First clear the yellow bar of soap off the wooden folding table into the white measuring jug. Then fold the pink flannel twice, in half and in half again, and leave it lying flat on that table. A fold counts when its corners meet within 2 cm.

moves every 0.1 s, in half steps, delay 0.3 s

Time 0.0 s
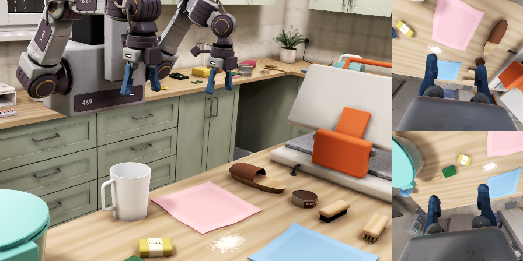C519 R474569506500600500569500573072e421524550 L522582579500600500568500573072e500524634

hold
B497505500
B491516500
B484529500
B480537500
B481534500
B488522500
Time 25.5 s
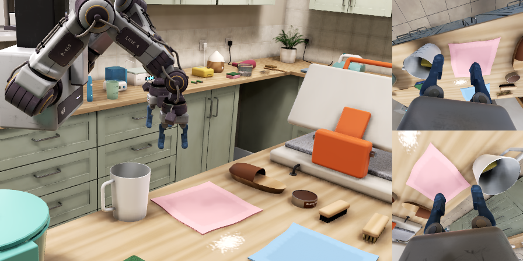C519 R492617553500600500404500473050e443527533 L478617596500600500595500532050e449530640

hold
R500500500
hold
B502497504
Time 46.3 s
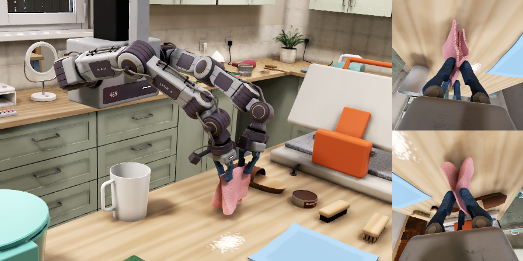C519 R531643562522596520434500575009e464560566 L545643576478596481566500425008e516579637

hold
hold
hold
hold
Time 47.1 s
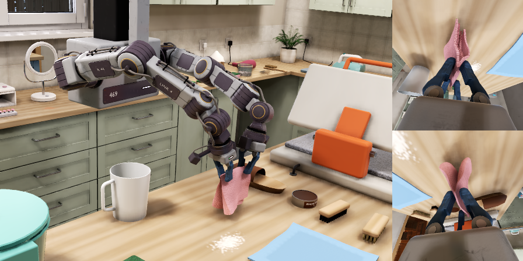C519 R531643562522596520434500575009e464560566 L545643576478596481566500425008e516579637

hold
hold
hold
hold
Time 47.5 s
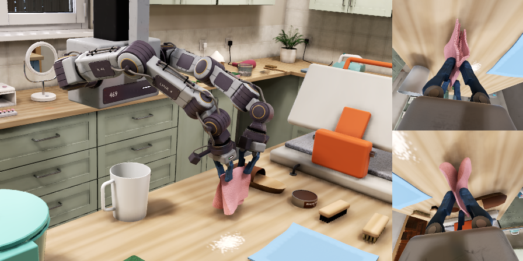C519 R531643563522596520434500575009e464560566 L545643576478596481566500425008e516579637

hold
hold
hold
R495512506489500491500 L500516506489498491500
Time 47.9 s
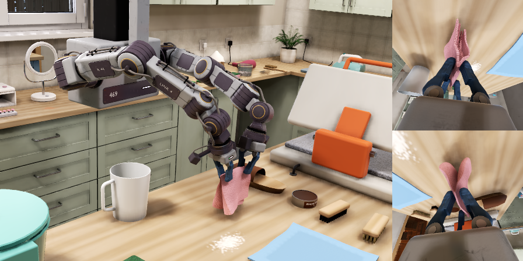C519 R531643562522596520434500575009e464560566 L545643576478596481566500425008e516579637

R491522511475500480500 L494526514477500480500
R484532517467500473500e490464509 L485532519468502470500
R479536521463500467500e493468512 L478528523464504465500
R475538522461500468500e500480515 L473528523462502464500
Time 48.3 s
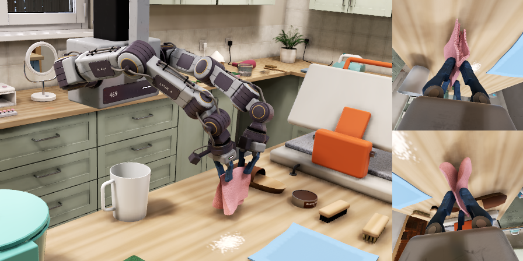C519 R531644563524596517434503575009e464558566 L545644576479595478567497426008e520576640

R473542527461500468500e509490524 L471534528460502466500
R468546533461500468500 L468542533460500466500
R464550538463500467500 L464548538461500468500
R460552541463500467500e533536540 L461550543463500469500
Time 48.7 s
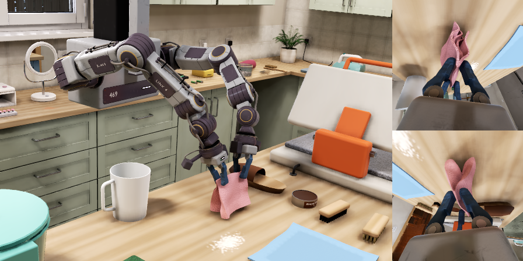C519 R528649566540592499437529572008e463555569 L542650580497592461563471428008e531570655

R459552544465500469500e531556526 L458552546464500471500
R458550546468500472500e526572511 L457550551467500473500
R457548551471500473500e522588504 L455548551470500476500
R455542551475500478500e518598499 L456542553475500478500
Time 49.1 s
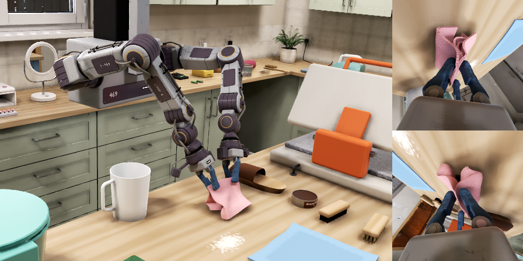C519 R523657571554583483443550565008e467557573 L537656585510583444556449435008e536573662

R456536553478500482500e513602500 L456538555480498481500
R456526553486500488500e501594496 L455530558486498488500
R457518551491500492500e499582498 L456520555491498492500
R469510537 L468512539
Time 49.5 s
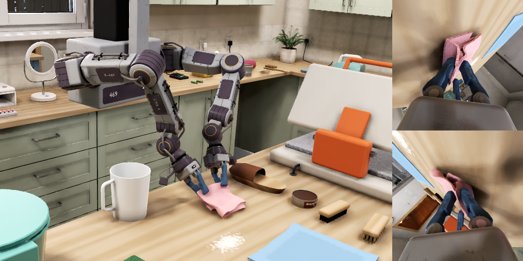C519 R515665580566569469453570554008e471573574 L529665594521569430547430446008e539583669

L482506522
hold
hold
hold
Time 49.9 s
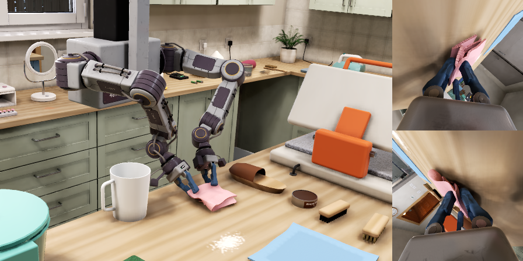C519 R509668588569564466455574550008e471583574 L523668601525564427544426450008e539587672

R499500498500500500510 L500498500500500500510
R501496496500500500513 L503496497500500500513
R503494495 L505494494
R506492494500500500517 L505492494500500500516
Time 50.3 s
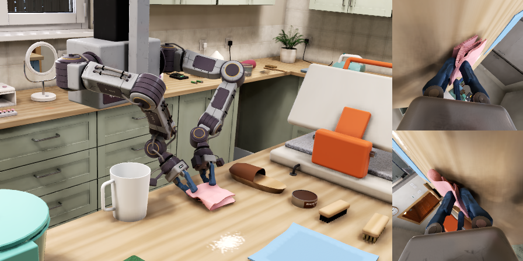C519 R508668588569564466456574550008e471584574 L522668602525564427544426450008e539587672

R506492494 L505492494
R503490495500500500509 L503490497500500500509
R490484503 L499484509
R479478513501500502505 L492476523501500502505
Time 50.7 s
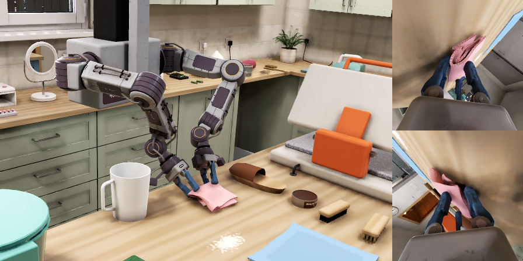C519 R509667587569564466456574550030e471583574 L523667601525564427544426450029e539586672

R472466517506500505500 L491466538506500505500
R473458514511502509512 L496458541511500509512
R485450500518502518500e477442451 L510450534520502517500
R499444490526502523517 L527444527526502523518
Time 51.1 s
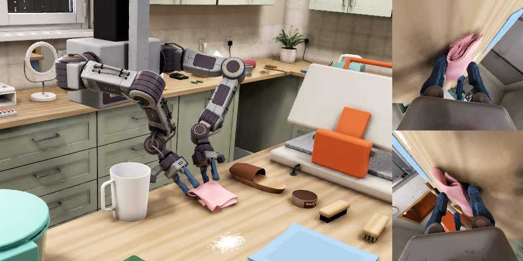C519 R506664588568565467455573551040e471581573 L522664604524565428545426449039e540583674

R509438483532500528500 L539438524533500527500
R515434481536500529516 L545438524537498531516
R516434483537498531500 L547436523539498532500
R516436483536498529500 L545438524537498531500
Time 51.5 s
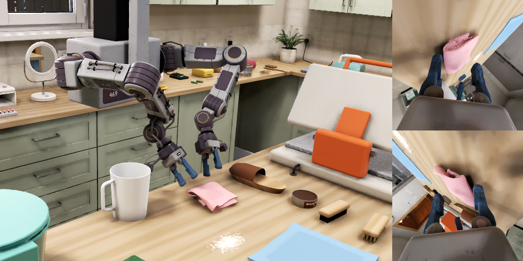C519 R505657588561574472450564558060e468574567 L524656608518573434550435442059e541573679

R513452488527498521500 L532452517527498521500
L517472509516500512500
hold
R500496500
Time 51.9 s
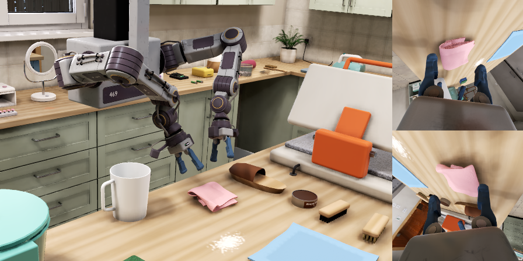C519 R507647585548587487441543568072e457562556 L531647612505586449559457432072e538558682

hold
hold
R520514492512496511494
R542528485523494520487
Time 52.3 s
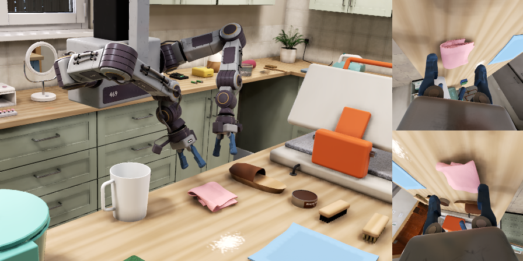C519 R508644584546589492439538570072e454560553 L533644613502589454561462430072e537555683

R560538478532492530500
R566540476535492533488
R565540474535492533500
R565542474535492533492
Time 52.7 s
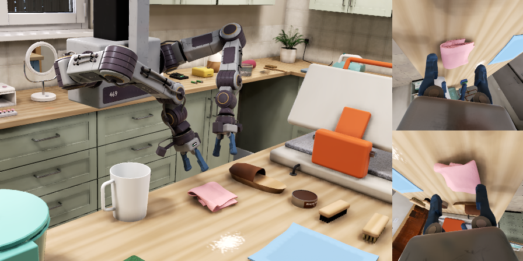C519 R511647583540592499436529571061e454561553 L533644613502589454561462430072e537555683

R563542474535492533500
R559546476534492529500
R549556481525494522500
R535568485516496512500
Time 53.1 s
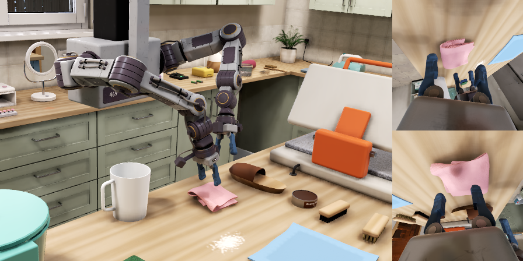C519 R522654579521596518430501571047e459569556 L533644613502589454561462430072e537555683

R521570494
R511566497
R506546498
hold
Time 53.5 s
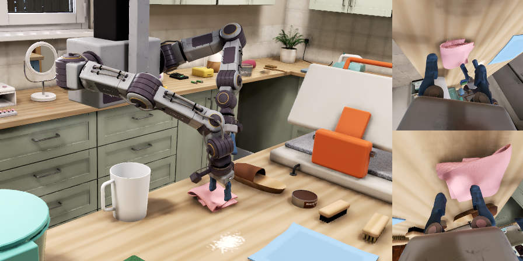C519 R529665575508594533428482567047e470587573 L533644613502589454561462430072e537555683

hold
hold
hold
hold
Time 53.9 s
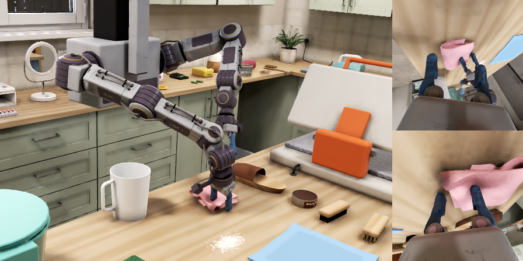C519 R530670575508594533428482567047e471593577 L533644613502589454561462430072e537555683

R499502502500500500493
R495502506500500500486
R494502506
R492500507498500501480
R492500509
R492500509500500500474
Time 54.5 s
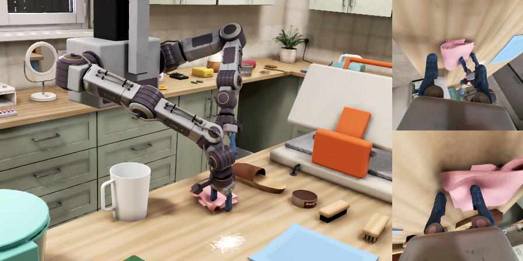C519 R530670575508594533428482567047e471593577 L533644613502589454561462430072e537555683

R492500509
R494500506499500498472
R494500506
R494500506499500498490
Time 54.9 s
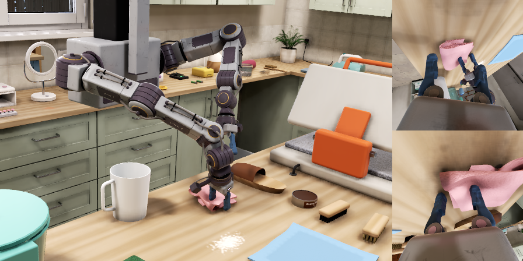C519 R529670577507594533428482567043e470591575 L533644613502589454561462430072e537555683

R494500506500500500491
R495500504500500500493
R495500504500500500493
R494500502500500500491
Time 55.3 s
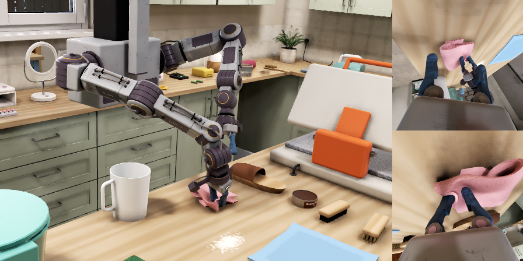C519 R527670578508594533428483567015e470588572 L533644613502589454561462430072e537555683

R498500501500500500491
R498496501498500501492
R499480502494500495495
R495460506491500492500
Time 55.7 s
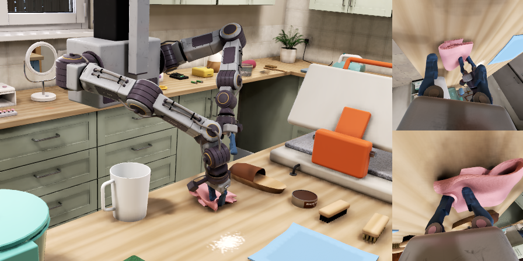C519 R527669578508594533428483567013e469587571 L533644613502589454561462430072e537555683

R494444508488500487500e476446449
R494436508487500485500e472442450
R493434511487500483500
R492436509487500485500
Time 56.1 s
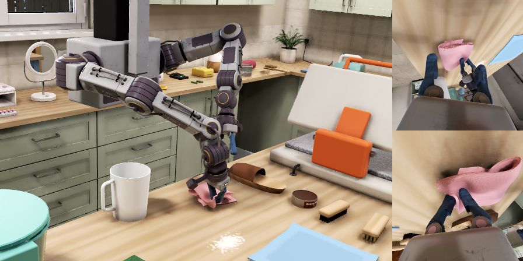C519 R526667579510595531428485568004e468584568 L533644613502589454561462430072e537555683

R494454506491500490500
hold
hold
hold
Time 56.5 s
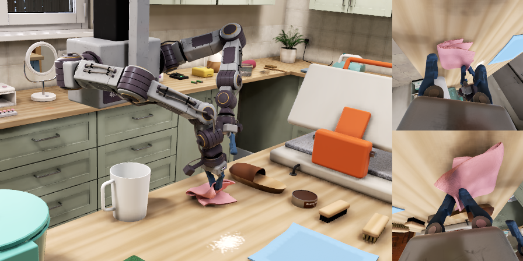C519 R525657580518596523428497569004e464575561 L533644613502589454561462430072e537555683

hold
hold
R497466505496500495500
R497432509491500490500
R496400514487500485500
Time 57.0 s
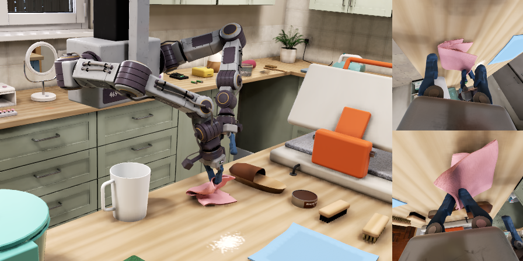C519 R525654580520596521427500569004e463572560 L533644613502589454561462430072e537555683

R498392513485500486500
R501388510485500484500e472432496
R504388505483500484500
R510388499482500482500
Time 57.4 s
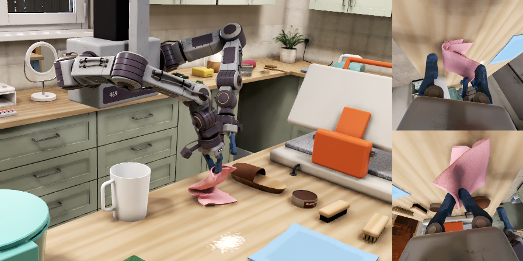C519 R524641582526595516428509569004e459563558 L533644613502589454561462430072e537555683

R517390493482498482500
R525398486482500482500
R532410480482500482500
R543430470484500482500
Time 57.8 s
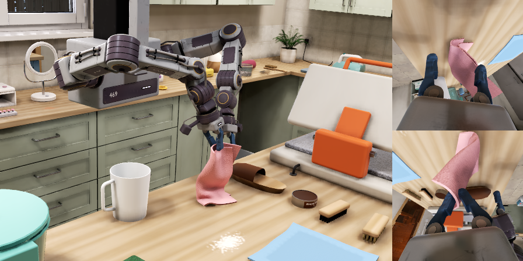C519 R525625583534594508429520567004e456555558 L533644613502589454561462430072e537555683

R553448463484500482500
R565468451485500484500
R574482446485500484500
R578494441485500486500e536528521
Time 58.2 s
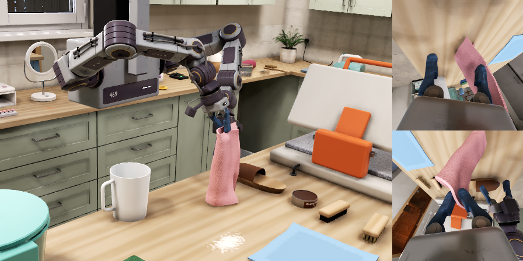C519 R530611579543590499431533565004e453546561 L533644613502589454561462430072e537555683

R581500438487500485500e538536522
R583502435487500485500
R583504435487500485500
R583504435485500484500
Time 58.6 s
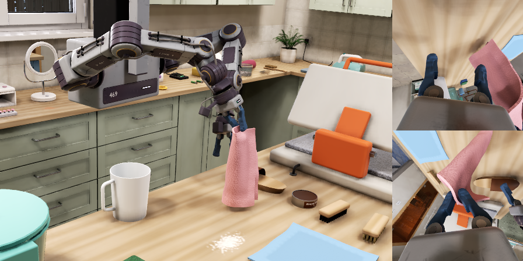C519 R544608569551586492435545561004e459549566 L533644613502589454561462430072e537555683

R579502438487500485500
R558500457490500488500
R533500477493500492500
R512500492
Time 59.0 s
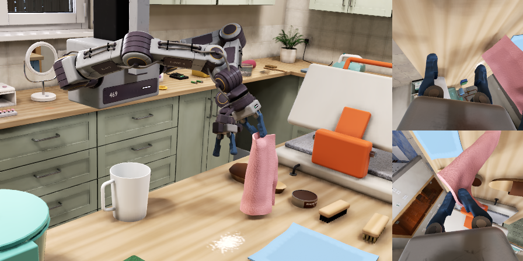C519 R555609560557581487438553558004e464554571 L533644613502589454561462430072e537555683

hold
hold
hold
hold
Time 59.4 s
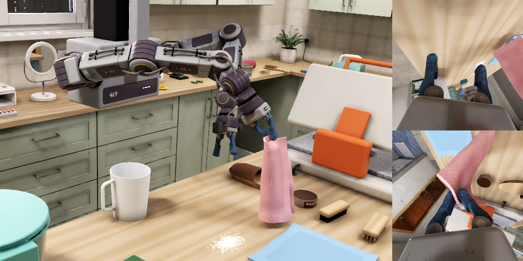C519 R561609556560578484440557556003e469560575 L533644613502589454561462430072e537555683

hold
hold
hold
hold
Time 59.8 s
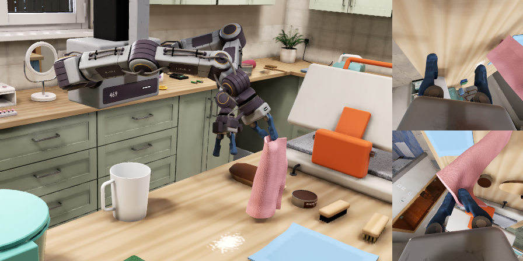C519 R561609556560578484440557556003e469560575 L533644613502589454561462430072e537555683

hold
R483500526509512503500 L513492536513492502493
R465502550518524505500 L528482571526484504486
R451500573525532507500 L539474601538478507500
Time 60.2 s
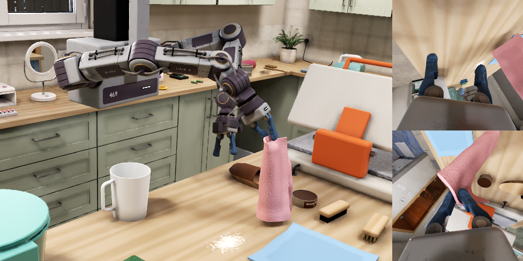C519 R561609556560578484440557556003e469560575 L533644613502589454561462430072e537555683

R445500581530536508500 L543472612542474508485
R442500583530536510500e483476486 L543472614544474507500e481464535
R442500585530536510500 L544470616544474507492
R442502585530536510500 L541470615544474507500
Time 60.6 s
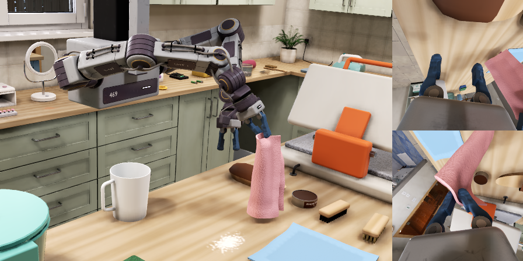C519 R556609564556581484447550568003e467556574 L537642623503594466567473431055e535551686

R442500585530536510500 L540470609542476508500
R442500583532538509500 L528478579531482505500
R442500583532538509500 L516488545
R442502585530538510500 L505496517509496501500
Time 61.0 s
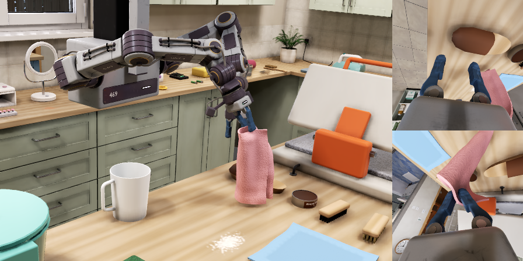C519 R545609579549586488462534586003e464552571 L544636644501600492578494438044e532544693

R442502585530536510500 L502500506
R443502586530536510500e497490505 L501500502
R444500584532536509500e496484507
R442500585532538509500e495480510
